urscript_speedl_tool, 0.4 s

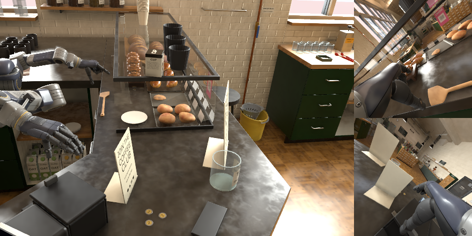R -317 548 745, 37 93 -5, 92 -38 -14, 96, tips 15 -12 123, 21 106 124, 4 106 125, -13 107 122, -28 104 102. L -412 649 1601, 41 90 17, -84 44 -33, 62, tips 18 2 126, 16 -106 123, 7 -42 72, -10 -38 63, -21 -38 57. Camera 750, 3 49 87, 100 -5 0

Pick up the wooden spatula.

speedl(in_tool([0.000, 0.000, 0.000, 0.00, 0.00, 0.00]), a=5) # right
rq_move(0) # right
set_thumb([0.000, 0.000, 0.000]) # right
set_index([0.000, 0.000, 0.000]) # right
set_middle([0.000, 0.000, 0.000]) # right
set_ring([0.000, 0.000, 0.000]) # right
set_little([0.000, 0.000, 0.000]) # right
speedl(in_tool([0.000, 0.000, 0.000, 0.00, 0.00, 0.00]), a=5) # left
rq_move(64) # left
set_thumb([0.000, 0.007, -0.003]) # left
set_index([0.000, 0.000, 0.000]) # left
set_middle([0.000, 0.000, 0.000]) # left
set_ring([0.000, -0.002, 0.002]) # left
set_little([0.000, 0.000, 0.000]) # left
